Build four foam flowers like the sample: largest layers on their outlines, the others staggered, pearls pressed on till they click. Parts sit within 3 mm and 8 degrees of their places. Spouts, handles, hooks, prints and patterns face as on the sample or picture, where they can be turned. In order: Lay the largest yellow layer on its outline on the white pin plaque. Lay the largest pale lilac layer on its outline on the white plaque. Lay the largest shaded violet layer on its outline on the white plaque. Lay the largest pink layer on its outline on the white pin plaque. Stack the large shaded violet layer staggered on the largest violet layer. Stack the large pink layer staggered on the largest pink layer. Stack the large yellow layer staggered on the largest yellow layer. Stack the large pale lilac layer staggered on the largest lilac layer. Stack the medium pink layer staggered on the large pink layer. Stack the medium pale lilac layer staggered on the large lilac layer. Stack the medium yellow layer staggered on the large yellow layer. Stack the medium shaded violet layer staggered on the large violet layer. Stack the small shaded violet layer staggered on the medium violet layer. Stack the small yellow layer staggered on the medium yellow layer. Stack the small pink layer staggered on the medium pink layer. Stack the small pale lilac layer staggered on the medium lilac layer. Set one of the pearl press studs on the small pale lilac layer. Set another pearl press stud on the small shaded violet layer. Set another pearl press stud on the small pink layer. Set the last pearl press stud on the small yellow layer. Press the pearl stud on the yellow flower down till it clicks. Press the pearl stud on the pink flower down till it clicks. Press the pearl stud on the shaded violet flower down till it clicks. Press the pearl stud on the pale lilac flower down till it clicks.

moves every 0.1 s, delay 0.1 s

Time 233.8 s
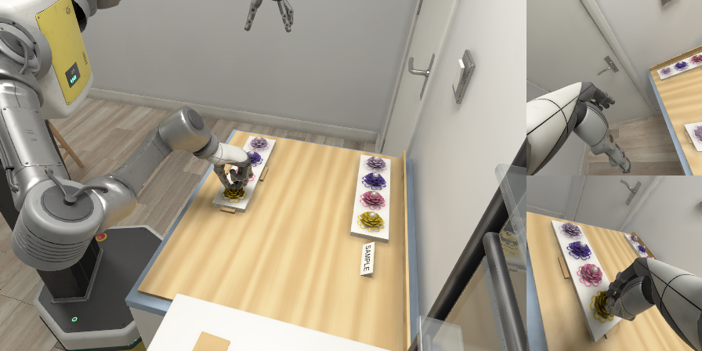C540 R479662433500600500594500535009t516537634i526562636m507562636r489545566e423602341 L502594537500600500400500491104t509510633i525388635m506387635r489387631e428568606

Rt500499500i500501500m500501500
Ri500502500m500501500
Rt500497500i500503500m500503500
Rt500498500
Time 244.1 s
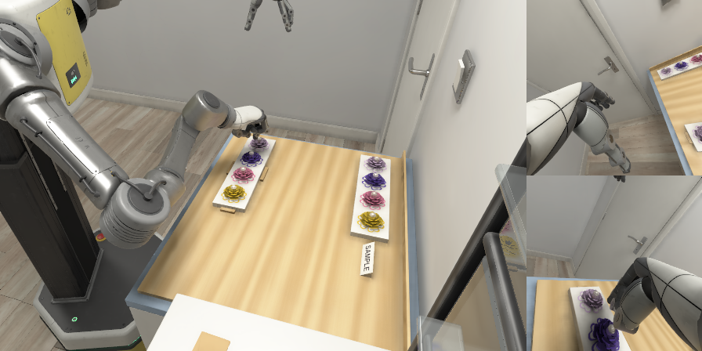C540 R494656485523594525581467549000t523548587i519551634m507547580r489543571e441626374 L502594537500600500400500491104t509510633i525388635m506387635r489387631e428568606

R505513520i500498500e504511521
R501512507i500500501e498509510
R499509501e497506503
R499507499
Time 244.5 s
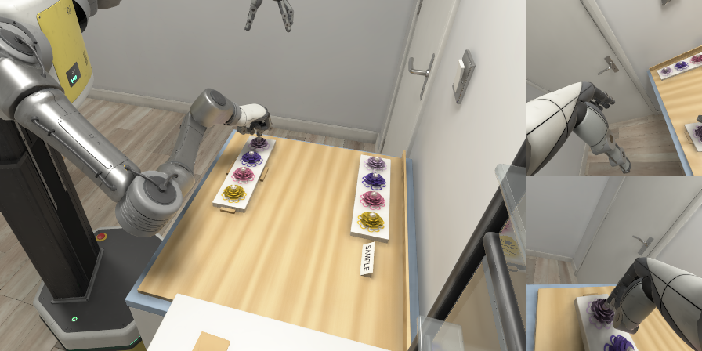C540 R496660490523594525581467549000t523548587i519551634m507547580r489543571e442629379 L502594537500600500400500491104t509510633i525388635m506387635r489387631e428568606

R499508499
R499509499
R499512499
R499515499
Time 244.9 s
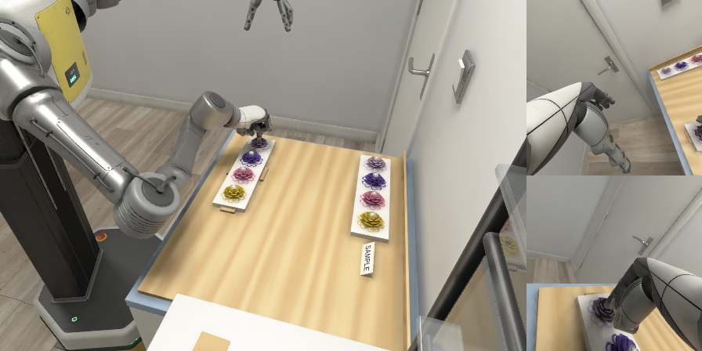C540 R496661490524594525581466548000t523548587i519551634m507547580r489543571e441630379 L501594537500600500400500491104t509510633i525388635m506387635r489387631e428568606

R499516498
R500516498
hold
hold
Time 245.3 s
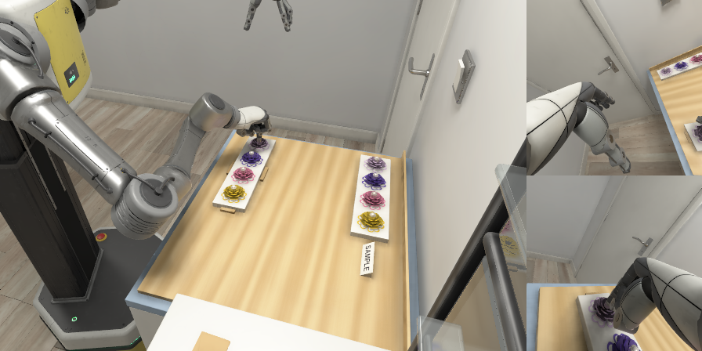C540 R496662491524593526580465548000t523548587i519552635m507547580r489543571e440631380 L501594537500600500400500491104t509510633i525388635m506387635r489387631e428569606

R500503498
R500488498498501502500
R501469498496501503500e520473500
R500450496494500506500e530455500
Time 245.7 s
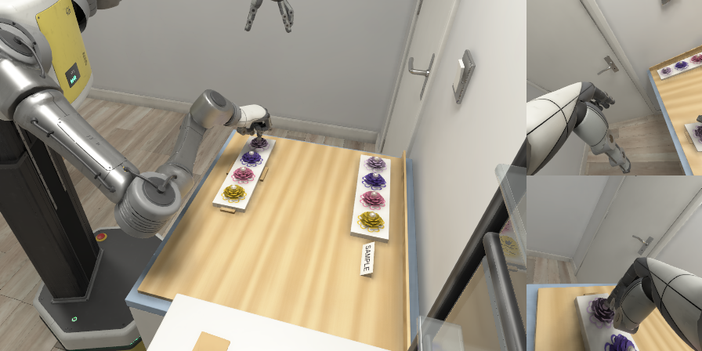C540 R496657490522595523582469548000t523548587i519551634m507547580r489543571e444626380 L502595537500600500400500491104t509510633i525388635m506387635r489387631e428569606

R500443488491500508500e532443497
R501446480489501510500e527440494
R503451472489501511500e520439490
R504456469489501511500
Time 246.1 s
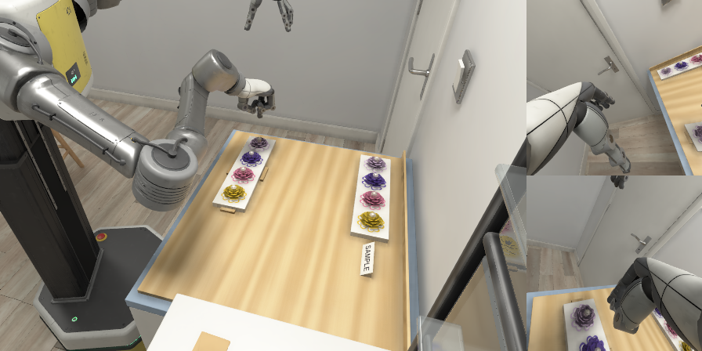C540 R496638484512599512585484550000t523548587i519551634m507547580r489543571e453609378 L502594537500600500400500491104t509510633i525388635m506387635r489387631e428568606

R503464471491500509500
R502473478493500507500
R500485487495500504500
R499494495
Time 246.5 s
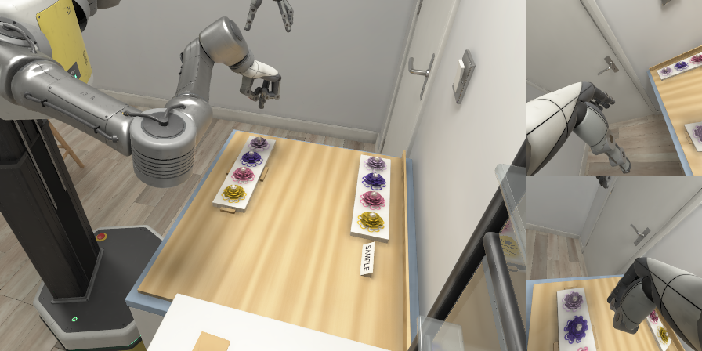C540 R497625473500600500586500551000t523548587i519551634m507547580r489543571e457589373 L502594537500600500400500491104t509510633i525388635m506387635r489387631e428568607

hold
R500499500
hold
Rt499500508i499510502m500500504r500500501
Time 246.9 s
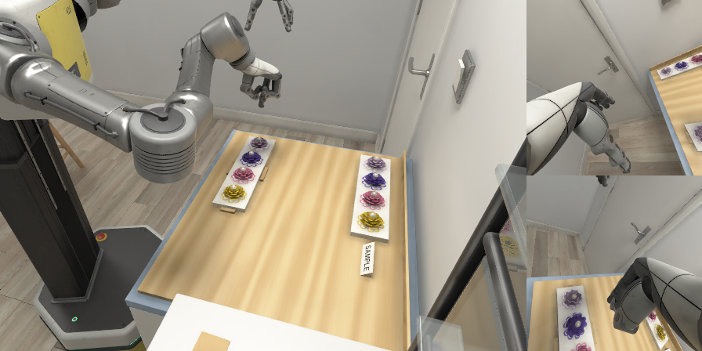C540 R498624473500600500586500551000t523548587i519551634m507547580r489543571e457589374 L502594537500600500400500491104t509510633i525388635m506387635r489387631e428568607

Rt496492531i499528505m499505523r500499514
Rt490467545i501545503m498528545r499509540
Rt488448535i504544500m499554546r498548556
Rt491455514i506535495m501556527r499566541
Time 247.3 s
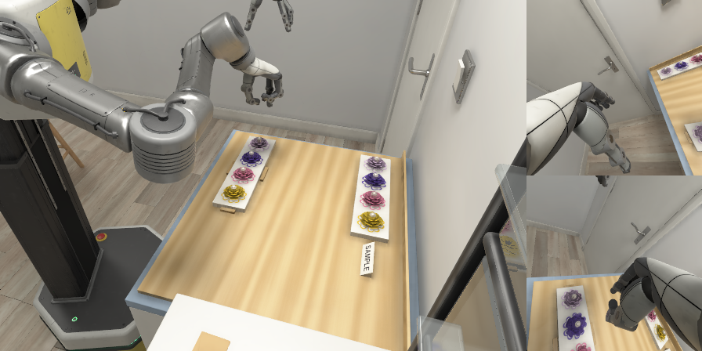C540 R498624473500600500586500551051t513517634i520592639m505575628r488556617e457588374 L502594537500600500400500491104t509510633i525388635m506387635r489387631e428568607

Rt496474499i505521496m502532507r501555515
Rt499490497m501515500r501523500
Rt499495499r501509499
Rm500504500
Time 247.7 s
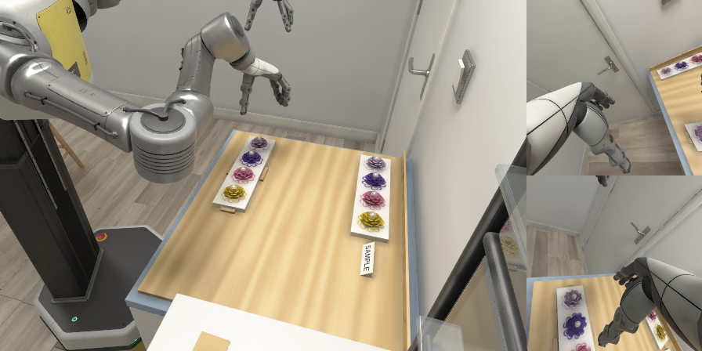C540 R498624473500600500586500551104t509491633i524612635m506610635r488609632e457589374 L502594537500600500400500491104t509510633i525388635m506387635r489387631e428568607

hold
hold
hold
hold
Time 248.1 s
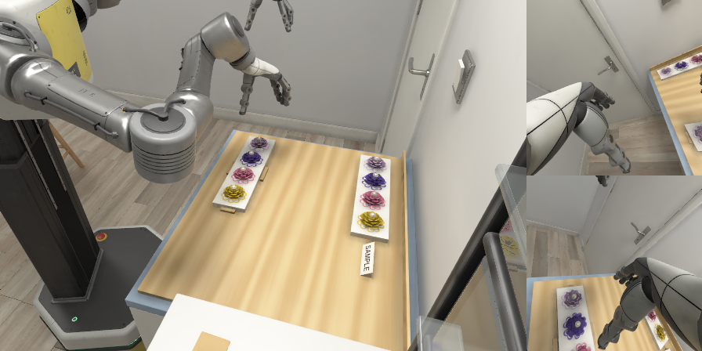C540 R498624473500600500586500551104t509489633i525613635m506612635r489613632e457589374 L502594537500600500400500491104t509510633i525388635m506387635r489387631e428568607

hold
hold
hold
hold
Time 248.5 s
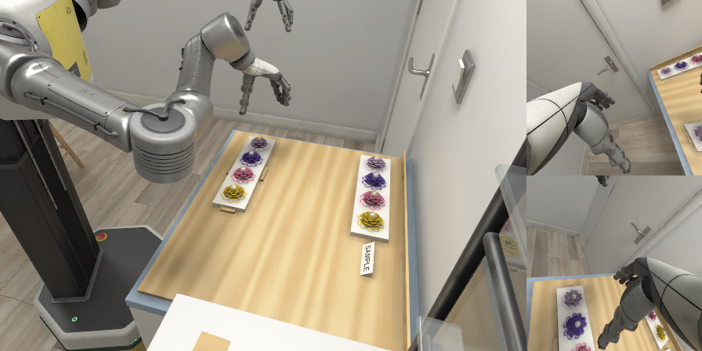C540 R498624473500600500586500551104t509489633i525613635m506612635r489613632e457589374 L502594537500600500400500491104t509510633i525388635m506387635r489387631e428568607

done
